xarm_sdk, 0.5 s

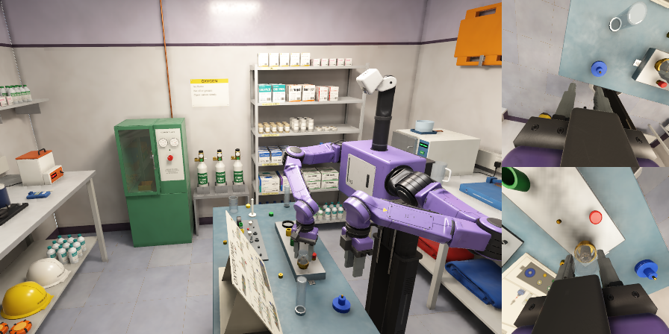R 426 125 88, 1 0 -100, -80 60 -1, 44. L 371 371 201, 0 0 -100, 0 -100 0, 36. Base. Camera 850 1047 792, -22 -92 -32, -97 23 -1
right.set_servo_cartesian([426.5, 124.9, 88.0, -179.7, 0.5, -126.9])
right.set_gripper_position(397)
left.set_servo_cartesian([370.6, 370.6, 201.4, -180.0, 0.2, -0.1])
left.set_gripper_position(324)
base.move(0.0, 0.0, 0.0)

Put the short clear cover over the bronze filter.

right.set_servo_cartesian([425.8, 123.7, 83.3, -179.9, 0.1, -126.9])
right.set_gripper_position(306)
left.set_servo_cartesian([370.5, 370.4, 201.5, -180.0, 0.2, -0.1])
